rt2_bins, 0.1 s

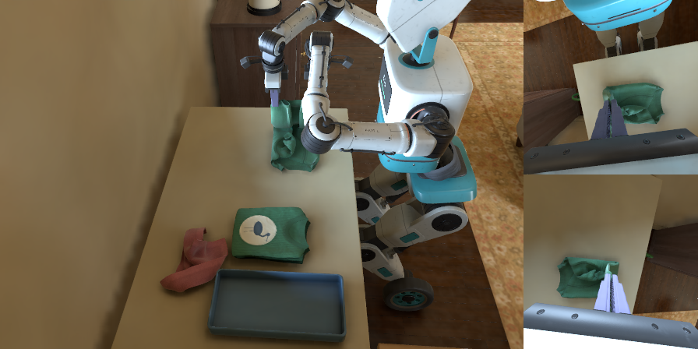R 489 -43 930, 0 -24 -97, 1 -97 24, 4. L 349 -44 931, 0 -24 -97, -1 97 -24, 4. Base. Camera 394 1130 1790, 9 -69 -72, -100 -9 -5

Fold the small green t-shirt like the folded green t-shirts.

0 127 137 123 129 128 128 255 128 137 123 129 127 128 251 128 128 128
